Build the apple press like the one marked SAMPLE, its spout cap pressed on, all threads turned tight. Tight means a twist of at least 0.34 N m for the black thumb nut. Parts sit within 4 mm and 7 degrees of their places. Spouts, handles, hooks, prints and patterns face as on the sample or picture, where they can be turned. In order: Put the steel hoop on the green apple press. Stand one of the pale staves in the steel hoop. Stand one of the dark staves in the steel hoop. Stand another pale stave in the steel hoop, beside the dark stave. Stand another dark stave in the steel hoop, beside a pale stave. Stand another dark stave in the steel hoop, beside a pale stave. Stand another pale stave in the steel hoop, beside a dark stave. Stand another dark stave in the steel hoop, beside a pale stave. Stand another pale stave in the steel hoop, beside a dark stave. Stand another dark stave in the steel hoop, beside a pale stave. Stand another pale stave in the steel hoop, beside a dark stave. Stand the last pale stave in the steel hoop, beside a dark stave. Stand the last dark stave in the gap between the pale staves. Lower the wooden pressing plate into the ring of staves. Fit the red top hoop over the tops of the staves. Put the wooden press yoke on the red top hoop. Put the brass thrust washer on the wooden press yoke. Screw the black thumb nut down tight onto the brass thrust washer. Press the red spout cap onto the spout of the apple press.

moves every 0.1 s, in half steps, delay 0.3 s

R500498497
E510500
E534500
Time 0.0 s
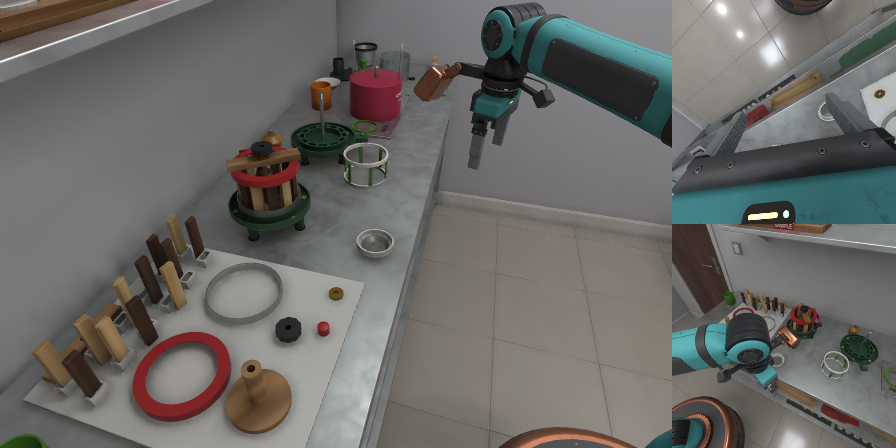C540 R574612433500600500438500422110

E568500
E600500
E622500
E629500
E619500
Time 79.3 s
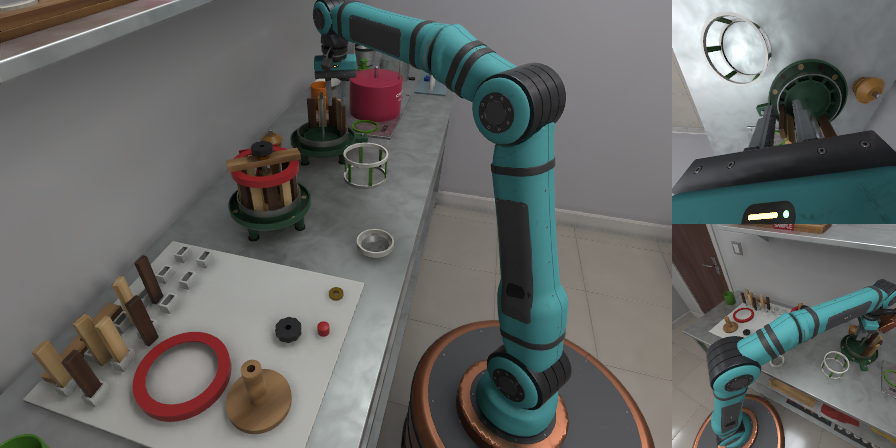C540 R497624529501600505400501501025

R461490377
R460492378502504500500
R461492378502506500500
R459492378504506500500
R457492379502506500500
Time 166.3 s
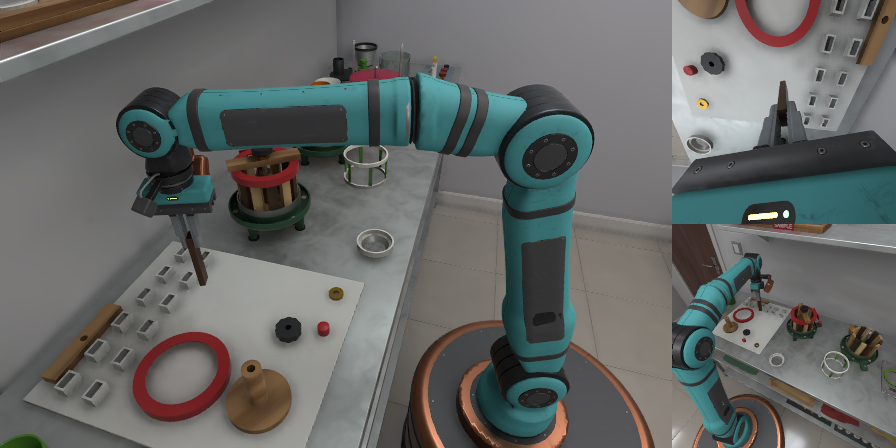C540 R434629390500600499400500494010

R584490598502478500500
R585492598500476498500
R584492599500476498500
R583490601500478500500
R582492601502478501500
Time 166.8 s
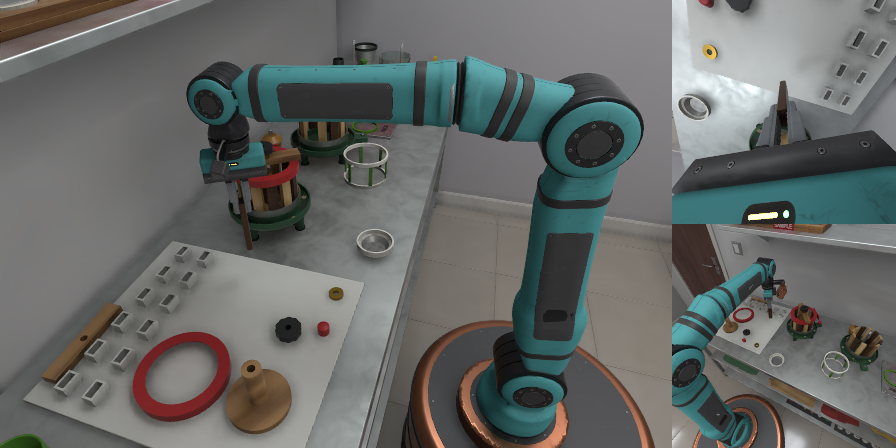C540 R453627413500600500403500476010

R581490602502478501500
R577492605503476499500
R571492607503476499500
R562492612503476499500
R554492617500476500500
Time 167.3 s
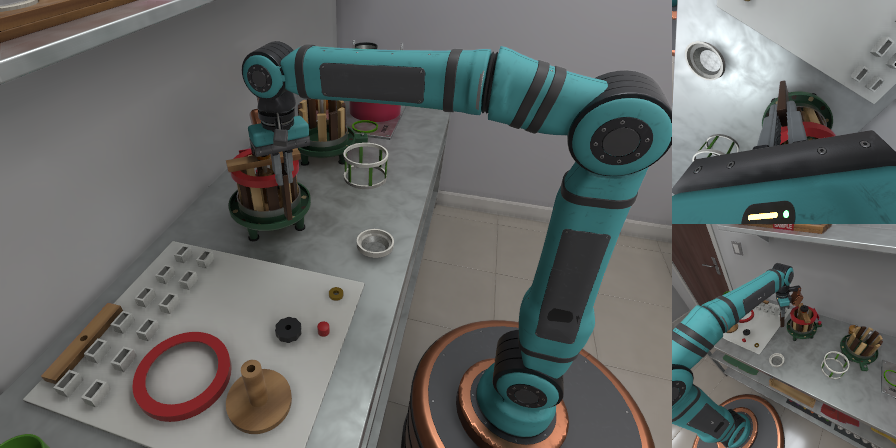C540 R472626436500600499409499459010

R538494623500476500500
R525494626500476500500
R510496628503476499500
R499496629503476500500
R491496629503476500500
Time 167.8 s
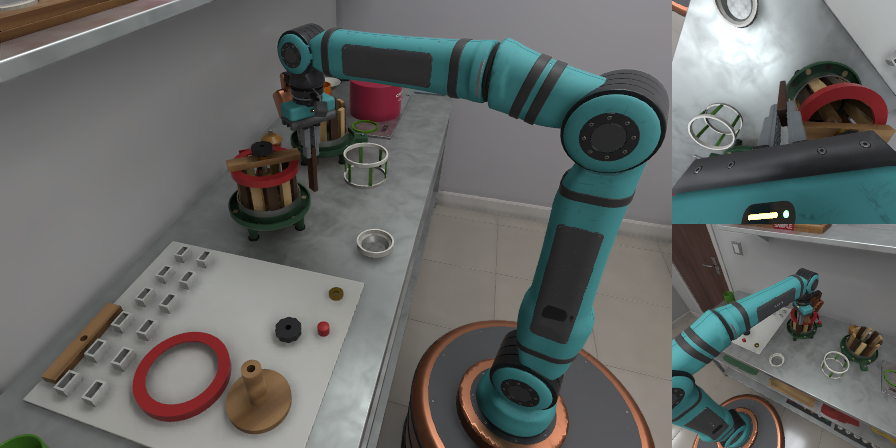C540 R484625463500600499419499442010

R486496629501478498500
R484498628500478500500
R483498627500478500500
R481498627501476501500
R481498625503476500500
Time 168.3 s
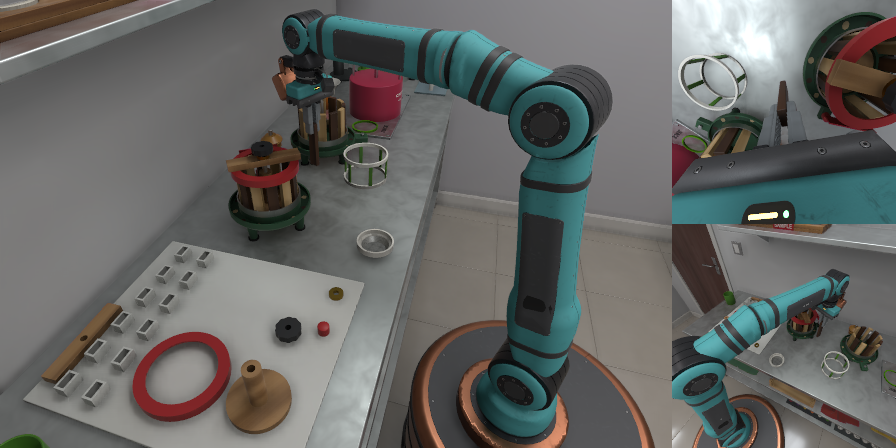C540 R482625492501600500431500428010

R482500622500478500500
R485502615500480500500
R492506595500484500500
R500508571503488501500
R507510547503492501500
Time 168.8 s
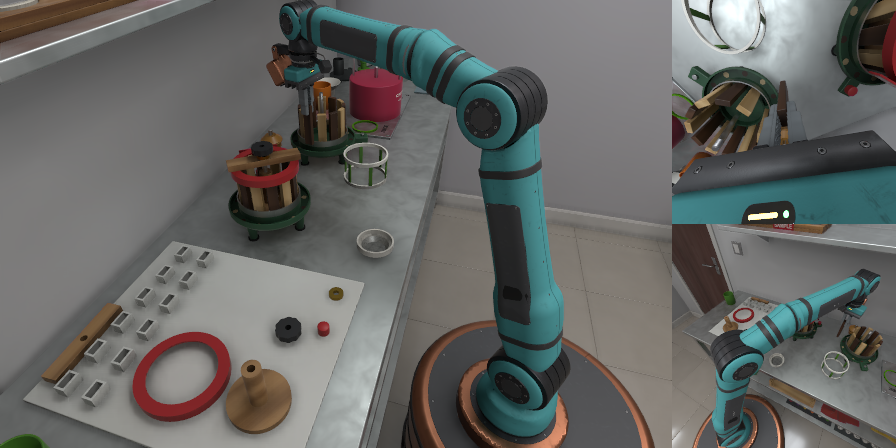C540 R478625521500600499445500417010

R512512532
R511518519500498500500
R509522511
R506522506
R505518502
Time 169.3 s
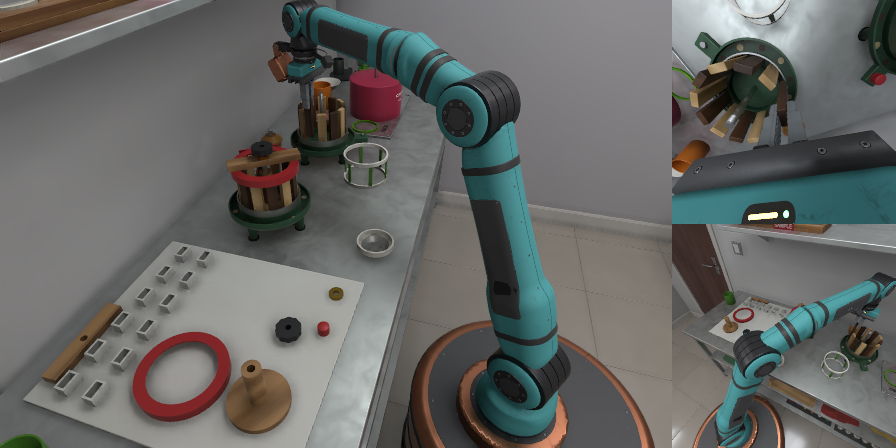C540 R478628535500600500452500413010

R504510500
hold
hold
hold
hold
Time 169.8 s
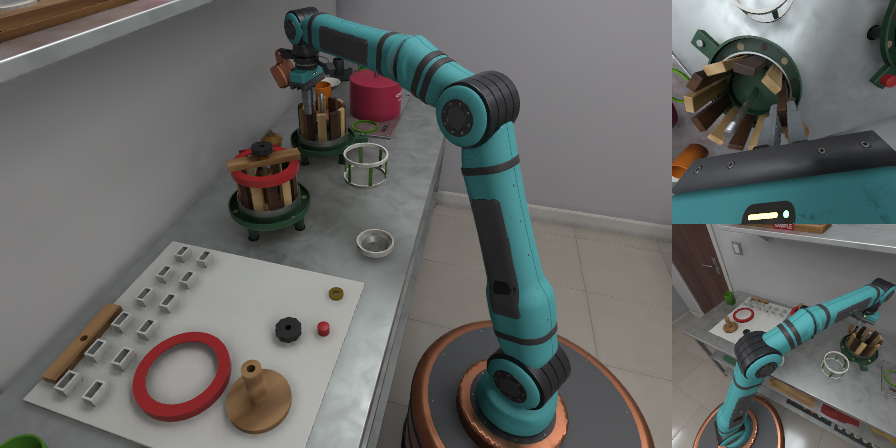C540 R479633537501600500452500412010

hold
R501496497
hold
R503496496
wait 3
R502504499
R500512500
R502516499
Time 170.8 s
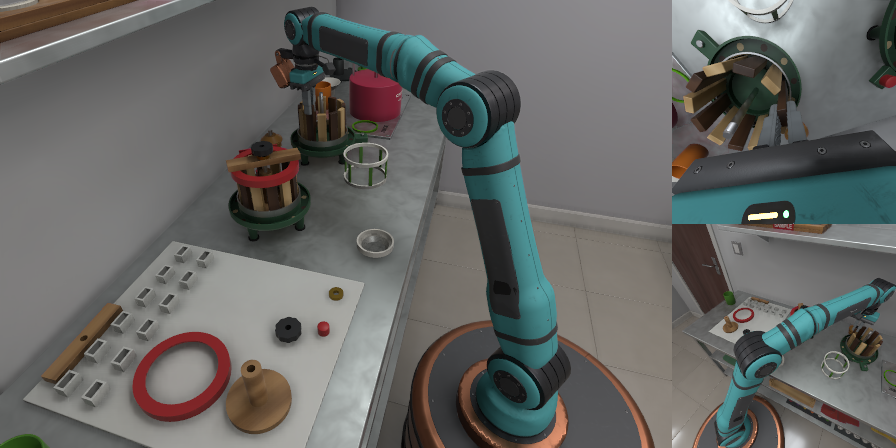C540 R479633536500600500452500412010

R502516499
R504516498
R502516499
R502514499
R502510499
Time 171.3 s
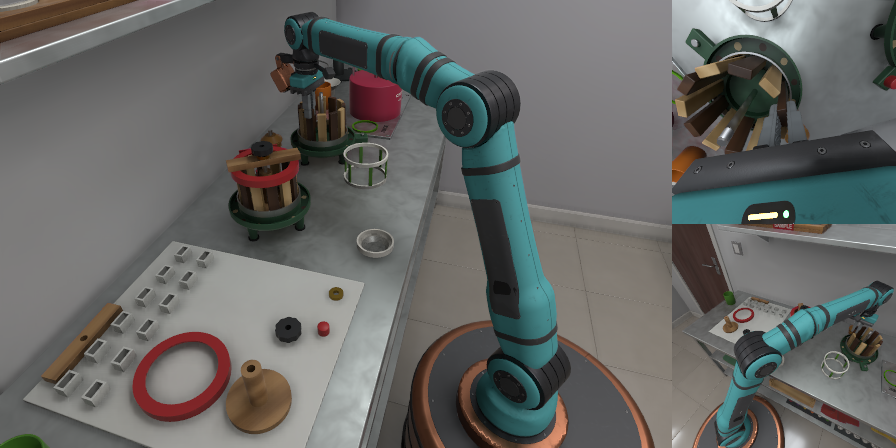C540 R478636537501600500452500412010

R504506498
hold
hold
R502498499
hold
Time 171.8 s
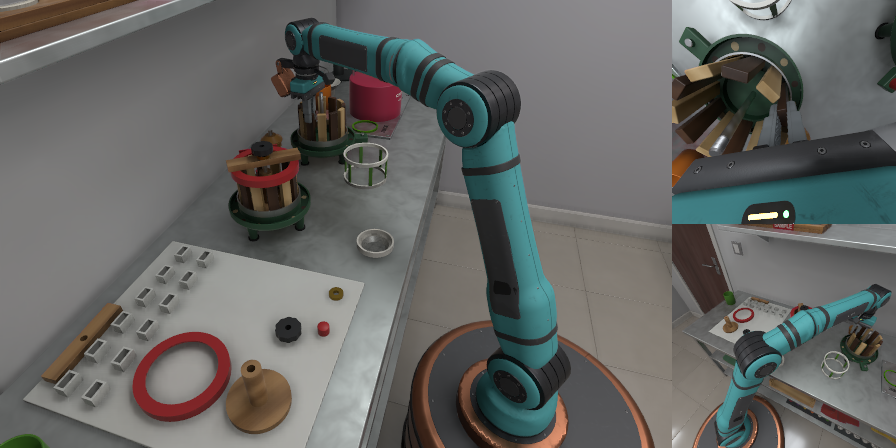C540 R478639537500600500452500412010

R502498499500498500515
hold
hold
hold
hold
